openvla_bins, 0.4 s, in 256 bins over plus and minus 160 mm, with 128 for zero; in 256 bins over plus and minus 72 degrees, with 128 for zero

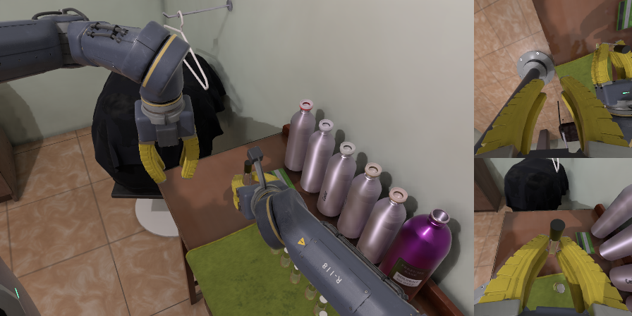R 23 56 852, -24 -19 95, 96 -17 21, 13. L -120 25 711, -2 71 71, 98 -14 16, 28. Camera 756, 2 -71 -71

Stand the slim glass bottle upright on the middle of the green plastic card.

154 97 159 127 138 138 8 128 128 128 128 128 128 62
